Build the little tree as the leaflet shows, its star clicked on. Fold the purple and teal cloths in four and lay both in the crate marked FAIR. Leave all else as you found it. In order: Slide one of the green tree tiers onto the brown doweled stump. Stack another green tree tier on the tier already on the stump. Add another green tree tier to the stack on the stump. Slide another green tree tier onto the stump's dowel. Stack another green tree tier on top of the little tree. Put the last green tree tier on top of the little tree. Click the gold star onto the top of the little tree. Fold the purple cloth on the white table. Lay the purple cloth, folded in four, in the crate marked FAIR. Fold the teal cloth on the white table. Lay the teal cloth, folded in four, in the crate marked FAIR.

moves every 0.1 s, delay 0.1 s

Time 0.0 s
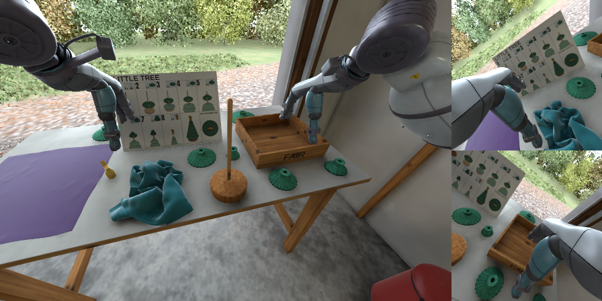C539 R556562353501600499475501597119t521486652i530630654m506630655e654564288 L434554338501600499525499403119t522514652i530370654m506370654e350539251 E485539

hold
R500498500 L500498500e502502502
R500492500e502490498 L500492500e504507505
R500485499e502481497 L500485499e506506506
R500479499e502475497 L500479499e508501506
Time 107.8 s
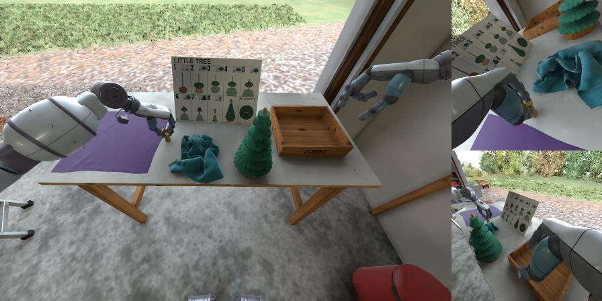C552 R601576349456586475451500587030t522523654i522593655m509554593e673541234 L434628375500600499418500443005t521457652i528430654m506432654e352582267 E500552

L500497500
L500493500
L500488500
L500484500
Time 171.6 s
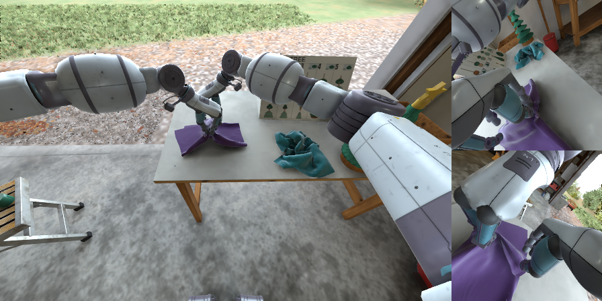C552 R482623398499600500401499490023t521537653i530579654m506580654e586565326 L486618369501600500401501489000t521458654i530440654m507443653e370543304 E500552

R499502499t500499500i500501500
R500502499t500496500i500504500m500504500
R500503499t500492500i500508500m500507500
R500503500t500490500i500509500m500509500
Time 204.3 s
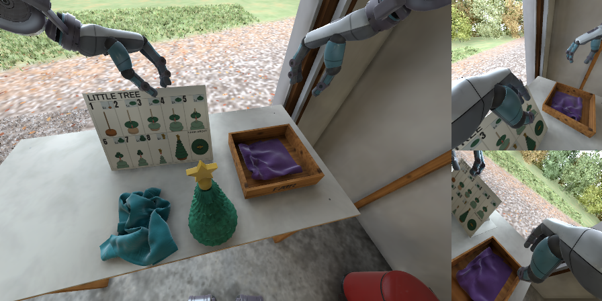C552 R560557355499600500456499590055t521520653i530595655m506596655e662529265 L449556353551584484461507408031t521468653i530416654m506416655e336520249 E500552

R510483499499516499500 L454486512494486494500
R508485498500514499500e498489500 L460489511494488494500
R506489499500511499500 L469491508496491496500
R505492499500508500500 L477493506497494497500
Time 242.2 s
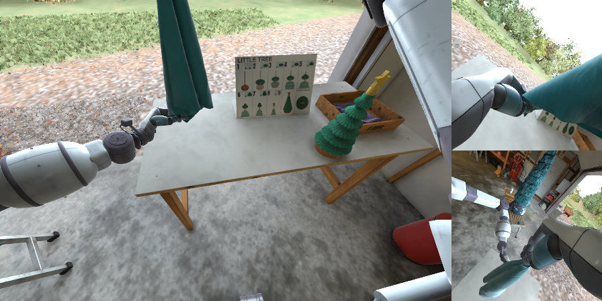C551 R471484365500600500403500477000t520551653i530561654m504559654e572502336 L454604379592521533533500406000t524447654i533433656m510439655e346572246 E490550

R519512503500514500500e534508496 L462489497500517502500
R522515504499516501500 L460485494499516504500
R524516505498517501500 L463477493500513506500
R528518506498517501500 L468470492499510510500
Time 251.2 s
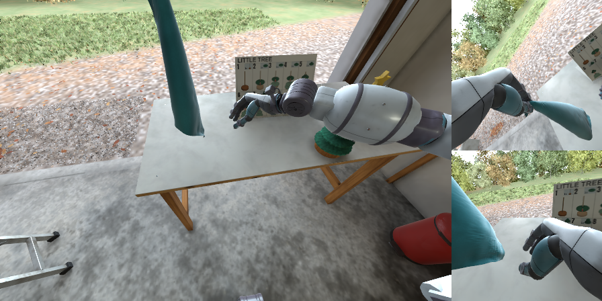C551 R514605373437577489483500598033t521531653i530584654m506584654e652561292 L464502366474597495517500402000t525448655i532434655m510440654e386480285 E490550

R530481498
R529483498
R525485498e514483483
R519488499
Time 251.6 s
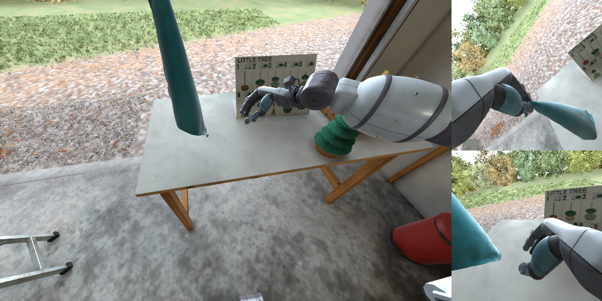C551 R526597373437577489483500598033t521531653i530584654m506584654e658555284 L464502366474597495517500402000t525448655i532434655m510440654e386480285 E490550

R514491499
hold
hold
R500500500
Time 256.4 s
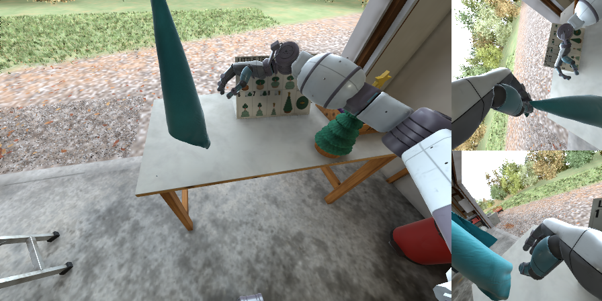C551 R501587398438558447436500577033t521531653i530584654m506584654e622571318 L464501365456583533442502418000t525448655i532434655m510440654e374487278 E490550

L501501497502515505500
L500501498503515504500
L499501498504515504500
L499501498505514503500
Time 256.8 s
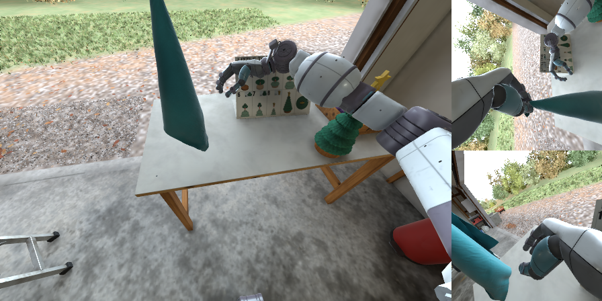C551 R501587398437558447436500577033t521531653i530584654m506584654e621571318 L464501365459579544428502430000t525448655i532434655m510440654e369491276 E490550

L498501498505514503500e485512490
L499501498505514502500
L499501498505515502500
L499501499506515502500
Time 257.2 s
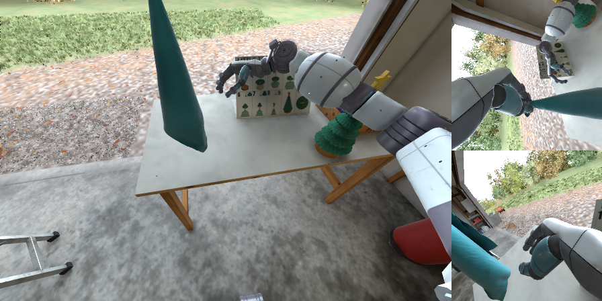C551 R501587398437558447436500577033t521531653i530584654m506584654e621571318 L464502365466574558416503446000t525448655i532434655m510440654e364496273 E490550

L498501499506514503500
L498501499505514503500
L498501499505514503500e488512490
L499501499505515502500
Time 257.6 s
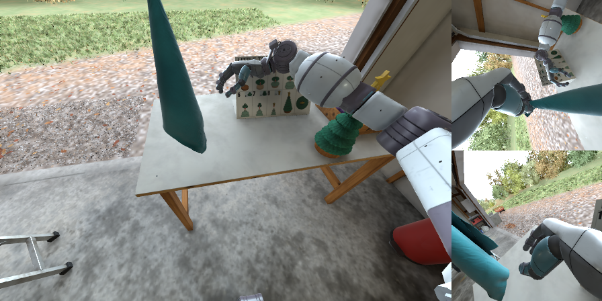C551 R501587398437558447436501577033t521531653i530584654m506584654e621571318 L464502365475568569407503464000t525448655i532434655m510440654e359502269 E490550

L499502498505514502500
L498501499505514503500
L498501499505514503500
L498501500505513502500
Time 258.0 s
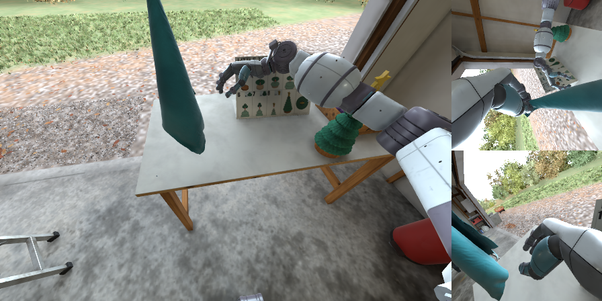C551 R501587398437558447436501577033t521531653i530584654m506584654e621571318 L464502365489561578401502485000t525448655i532434655m510440654e355508266 E490550

L499501500504511502500
L499501500503508502500
L500501499502506501500
hold
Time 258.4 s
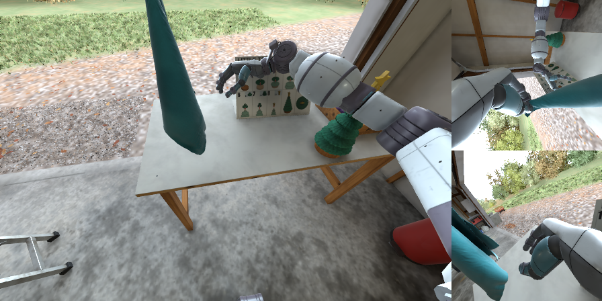C551 R501587398437558447436501577033t521531653i530584654m506584654e621571318 L464502365496558582400500495000t525448655i532434655m510440654e353512265 E490550

L500499500501502500500
hold
hold
hold
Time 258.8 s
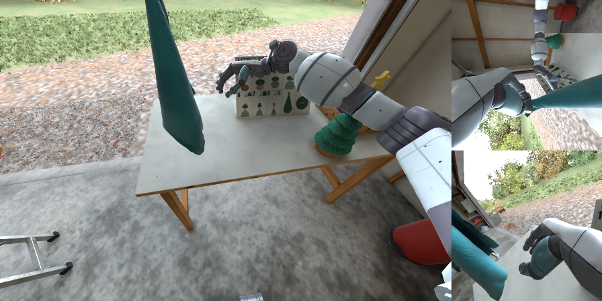C551 R501587398437558447436501577033t521531653i530584654m506584654e621571318 L464502365498557582400500497000t525448655i532434655m510440654e352512264 E490550

hold
hold
hold
hold
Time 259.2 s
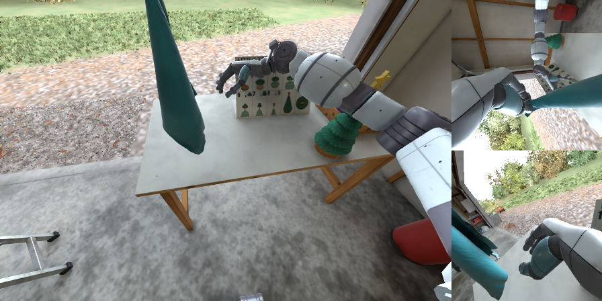C551 R501587398437558447436501577033t521531653i530584654m506584654e621571318 L464502365497557582400500497000t525448655i532434655m510440654e352512264 E490550

hold
hold
hold
hold
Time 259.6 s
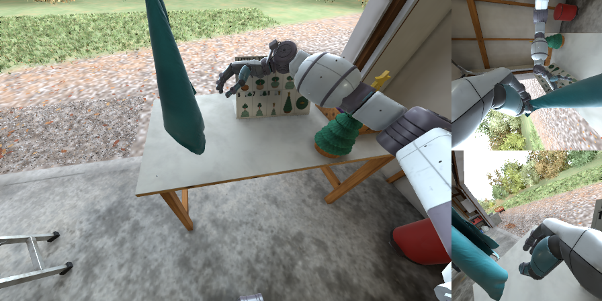C551 R501587398437558447436501577033t521531653i530584654m506584654e621571318 L464502365497557582400500497000t525448655i532434655m510440654e352512264 E490550

hold
hold
hold
hold
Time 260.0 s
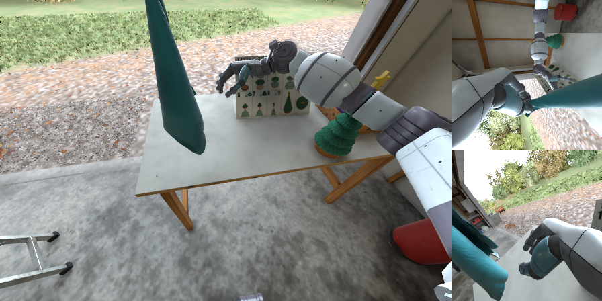C551 R501587398437558447436501577033t521531653i530584654m506584654e621571318 L464502365497557582400500497000t525448655i532434655m510440654e352512264 E490550

hold
R497498498t500502500i500499500m500498500
R493496497500501501500t500503500i499500500m500499500
R489493495t501509498i499497499m500498499
R486491493500502500500t500501500i500499500m500499500
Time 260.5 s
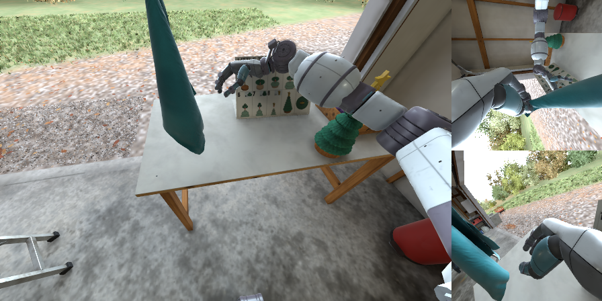C551 R498586397436557448437500577027t522535653i530583654m506583654e621571318 L464502365497557582400500497000t525448655i532434655m510440654e352512264 E490550

R483489491500502500500t500502500m500499500
R481488490500503500500t500506499i500497500m500498500e501491502
R479487490500503500500t500498500i500500501m500500501
R479485490500503500500m500501501
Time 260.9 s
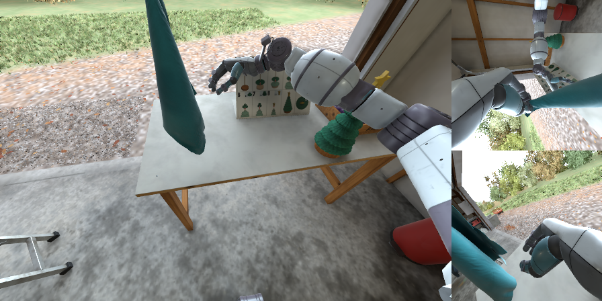C551 R491581394435557450439500580022t522539652i530581654m506581654e621568319 L464502365497557582400500497000t525448655i532434655m510440654e352512264 E490550

R481488491500503500500m500501500
R484490493
R488492494500502500500 L500500500
R491494495
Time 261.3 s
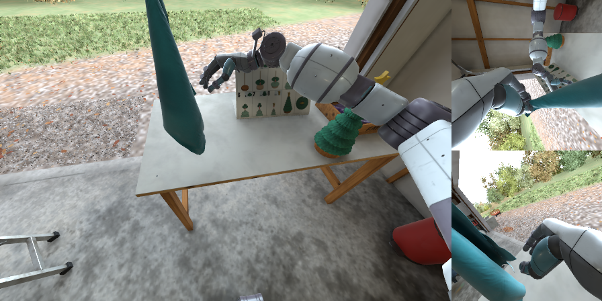C551 R484577391433557452442500581028t522534653i530583655m506582654e620566321 L464502365497557582400500497000t525448655i532434655m510440654e352512264 E490550

hold
R498499499
hold
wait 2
R497500498
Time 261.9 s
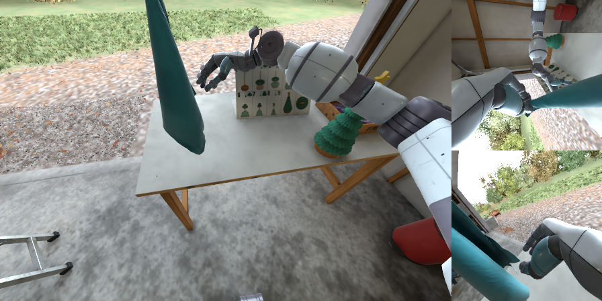C551 R483576390433557453443500582028t522534653i530583655m506582654e620565321 L464502365497557582400500497000t525448655i532434655m510440654e352512264 E490550

R493501496500499500500
R488502494500498500500
R485503493500497500500e493500505
R484503491 Le500498499
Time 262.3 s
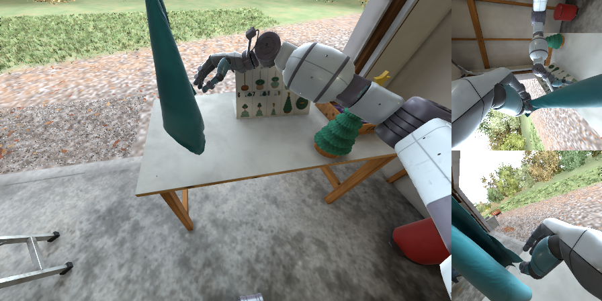C551 R478577387434557451440500580028t522534653i530583655m506582654e618566322 L464502365497557582400500497000t525448655i532434655m510440654e352512264 E490550

R485502490
R487501490
R488502490
R490501492
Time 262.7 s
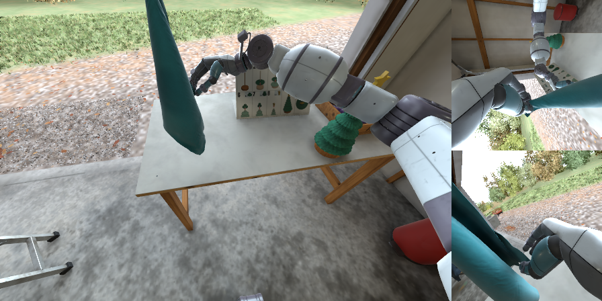C551 R472577383435557451440500580028t522534653i530583655m506582654e616566323 L464502365497557582400500497000t525448655i532434655m510440654e352512264 E490550

R492501495
R496501497
hold
hold
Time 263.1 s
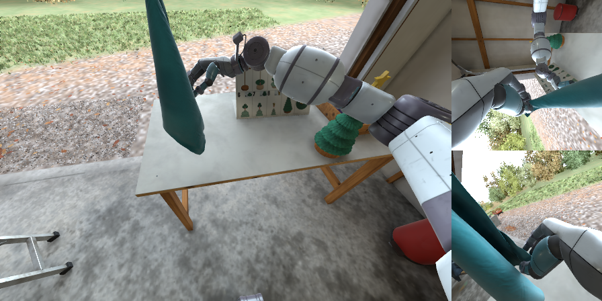C551 R471578382434557451440500580028t522534653i530583655m506582654e615566323 L464502365497557582400500497000t525448655i532434655m510440654e352512264 E490550

Rt500501501i500497500m500498500
Rt500504501i500494500m500495500
Rt500505500i500493500m500495500
Rt500506500i500493500m500495500
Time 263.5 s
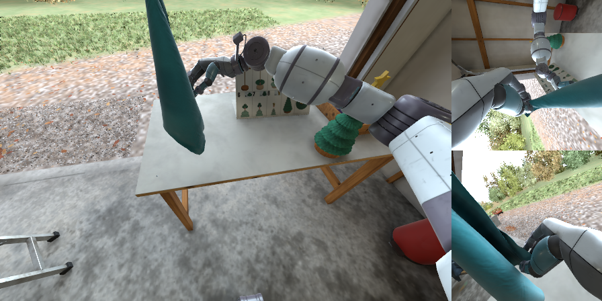C551 R471578382434557451440500580020t522537654i530577655m506578654e615566323 L464502365497557582400500497000t525448655i532434655m510440654e352512264 E490550

Rt500505500i500493500m500495500
Rt500505500i500493500m500495500
Rt500505500i500493500m500495500
Rt500505500i500493499m500495500
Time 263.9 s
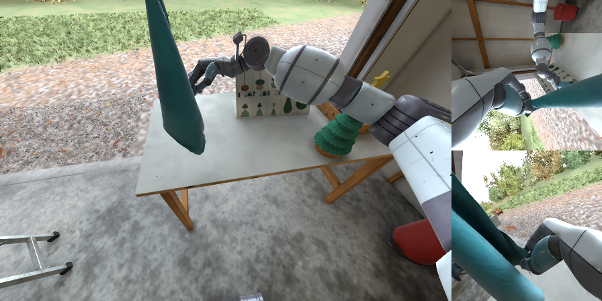C551 R471578382434557451440500580005t522544654i530568655m506571655e615566323 L464502365497557582400500497000t525448655i532434655m510440654e352512264 E490550

Rt500505500m500495500
Rt500505500i500497500m500495500
Rt500506500i500495500m500495500
Rt500507499m500495500
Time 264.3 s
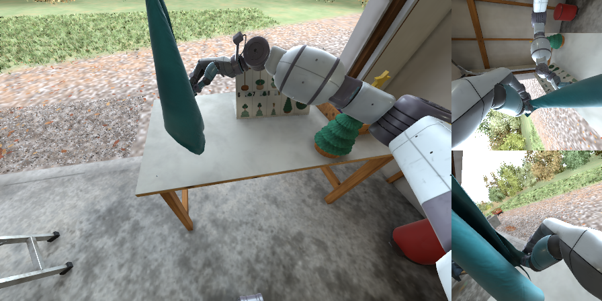C551 R471578382434557451440500580000t522547655i530565656m506565655e615566323 L464502365497557582400500497000t525448655i532434655m510440654e352512264 E490550

Rt500506499m500497500
Rt501518494i499487495m500495497
Rt503531488i498479491m501491495
Rt505541481i498473487m501488493
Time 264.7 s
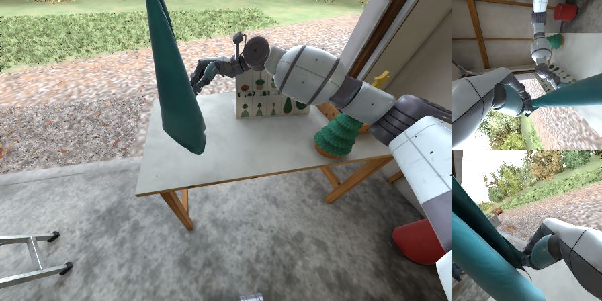C551 R471578382434557451440500580000t520548654i532561654m506563655e615566323 L464502365497557582400500497000t525448655i532434655m510440654e352512264 E490550

Rt506540482i497476489
Ri496479489
hold
Ri498477489
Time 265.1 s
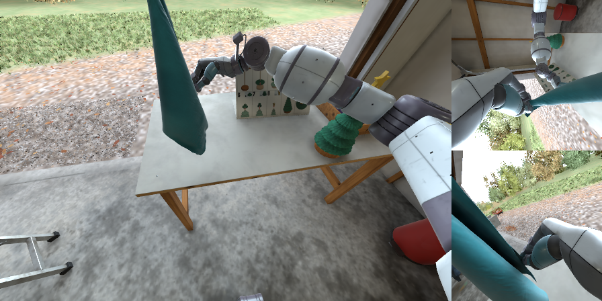C551 R471578382434557451440500580000t519550654i530561654m505564654e615566323 L464502365497557582400500497000t525448655i532434655m510440654e352512264 E490550

hold
hold
hold
hold
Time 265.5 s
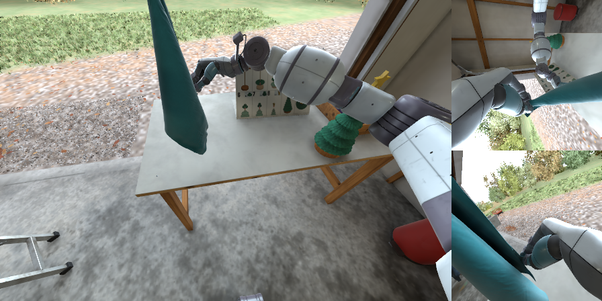C551 R471578382435557451440500580000t519550654i530560654m505564654e615566323 L464502365497557582400500497000t525448655i532434655m510440654e352512264 E490550

hold
hold
hold
hold
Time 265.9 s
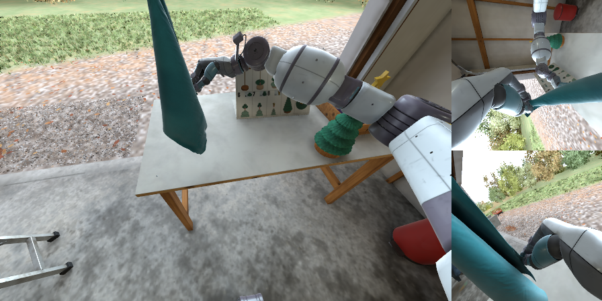C551 R471578382435557451440500580000t519550654i530560654m505564654e615566323 L464502365497557582400500497000t525448655i532434655m510440654e352512264 E490550

hold
hold
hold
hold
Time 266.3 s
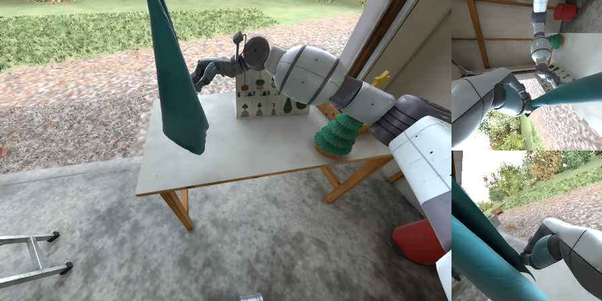C551 R471578382435557451440500580000t519550654i530560654m505564654e615566323 L464502365497557582400500497000t525448655i532434655m510440654e352512264 E490550

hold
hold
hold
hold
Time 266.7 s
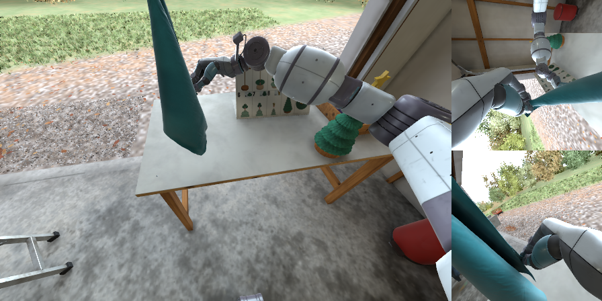C551 R471578382435557451440500580000t519550654i530560654m505564654e615566323 L464502365497557582400500497000t525448655i532434655m510440654e352512264 E490550

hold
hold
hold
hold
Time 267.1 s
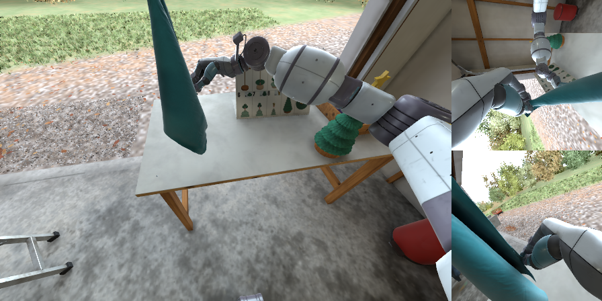C551 R471578382435557451440500580000t519550654i530560654m505564654e615566323 L464502365497557582400500497000t525448655i532434655m510440654e352512264 E490550

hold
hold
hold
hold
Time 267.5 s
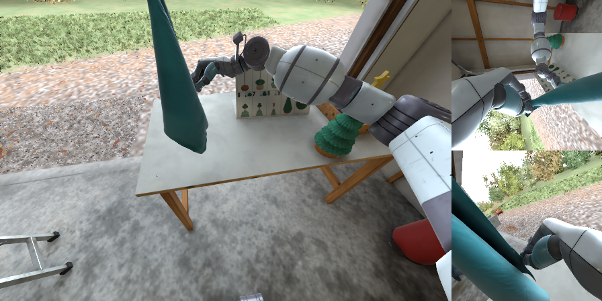C551 R471578382435557451440500580000t519550654i530560654m505564654e615566323 L464502365497557582400500497000t525448655i532434655m510440654e352512264 E490550

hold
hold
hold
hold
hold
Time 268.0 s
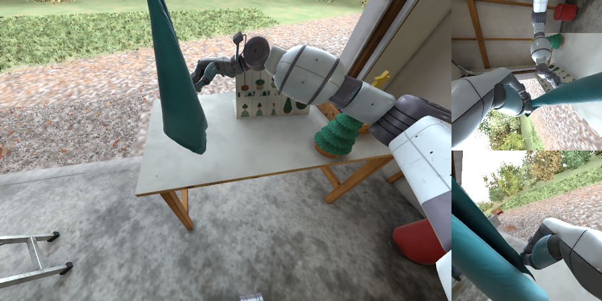C551 R471578382435557451440500580000t519550654i530560654m505564654e615566323 L464502365497557582400500497000t525448655i532434655m510440654e352512264 E490550

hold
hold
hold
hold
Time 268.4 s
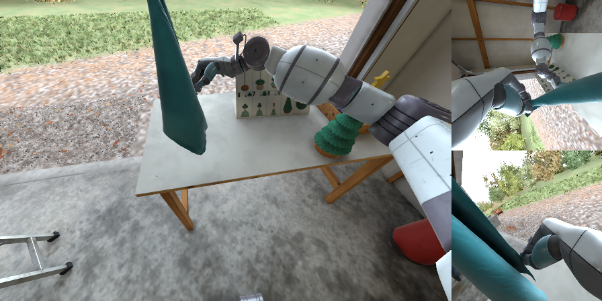C551 R471578382435557451440500580000t519550654i530560654m505564654e615566323 L464502365497557582400500497000t525448655i532434655m510440654e352512264 E490550

R503497499501500499500 L497501499499497500500
R506494498502501497500 L495502498498494500500
R509490496503502496500 L492503496497491499500
R512488495503503495500 L490504494496489498500
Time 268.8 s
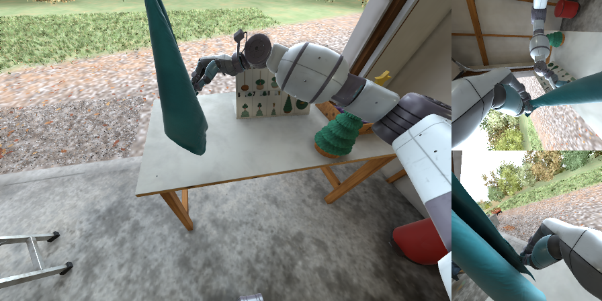C551 R474575381436561454441500581000t519550654i530560654m505564654e617563323 L461503364491560580401501488000t525448655i532434655m510440654e352511263 E490550

R515485494504504494500 L487505494495486498500
R517484494505504492500 L485504494495484498500e499488492
R518483493505504492500 L484505493495483498500
R519482493505504492500 L484506493494482498500
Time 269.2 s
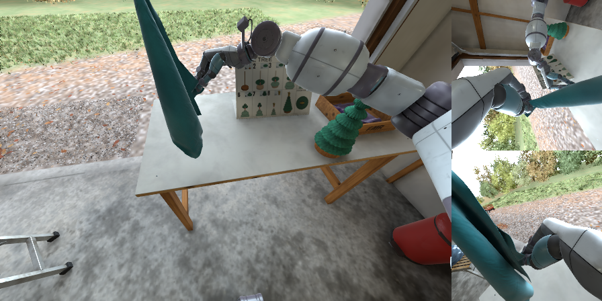C551 R480570380439569461446500584000t519550654i530560654m505564654e624554321 L455505361478565573405502469000t525448654i532434655m510441654e351507260 E490550

R518482493505504492500e516475492 L484506493494482498500
R518482493505504492500 L484506494494482498500
R517482493504504491500 L484506495494483497500
R516482492504504491500 L485507495494483497500
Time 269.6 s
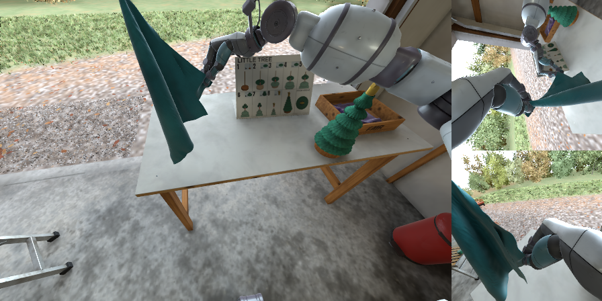C551 R488562377446579470452501588000t519550654i530561654m505564654e630545318 L447508358462572558417502444000t525448654i532434655m510441654e352504260 E490550

R513480491504504491500 L485508495495482497500
R511479490504504490500 L486509495496482496500
R508477490504504490500 L487510495497482495500e502495500
R506476490504505489500 L487511496497482495500e502493499
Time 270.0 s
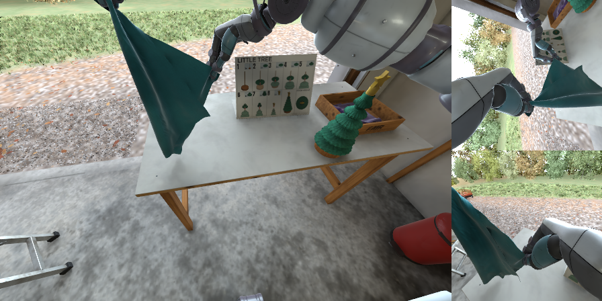C551 R493555374454586477457501590000t519550654i530561654m505564654e631537317 L442512356455577545431502427000t525448654i532434655m510441654e352503260 E490550

R505475489504505489500 L488512496497483495500e503495501
R505475488504505489500 L489512496497483495500
R504476488504505489500 L489512496497483494500
R504476489504505489500e491472504 L488512497497482494500
